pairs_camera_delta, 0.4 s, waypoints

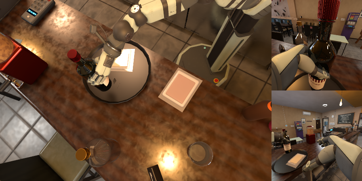R 95 -545 637, -21 93 30, -98 -19 -10, 81, tips 13 -10 103, 18 89 104, 3 90 105, -11 90 102. L -172 -70 640, -69 21 70, 1 -96 29, 68, tips 11 5 105, 17 -75 106, 3 -76 106, -11 -74 103. Camera 767, -14 -30 -94

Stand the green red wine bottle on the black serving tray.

R: position x=+1 y=-1 z=+0 rotation rx=-0.1 ry=-0.1 rz=+0.0 | L: position x=-29 y=-15 z=+42 rotation rx=+1.2 ry=+1.6 rz=+6.3 grip=-15 thumb thumb_x=+4 thumb_y=-39 thumb_z=+0 index index_x=+0 index_y=+26 index_z=-3 middle middle_x=+1 middle_y=+16 middle_z=-2 ring ring_x=+1 ring_y=+8 ring_z=-1
